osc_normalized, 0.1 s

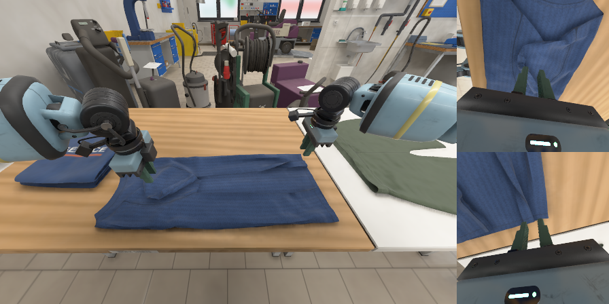R 621 -272 82, 14 1 -99, 99 3 14, 20. L 499 225 93, 11 0 -99, 99 4 11, 20. Base. Head 0 42. Camera 217 0 435, 74 0 -67, 0 -100 0

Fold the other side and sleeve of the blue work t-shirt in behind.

[0.009, 0.003, 0.000, 0.001, 0.010, 0.001, 0.79, 0.006, -0.003, 0.002, -0.001, 0.009, 0.020, 0.79, 0.000, 0.000, 0.000, 0.000, 0.000]
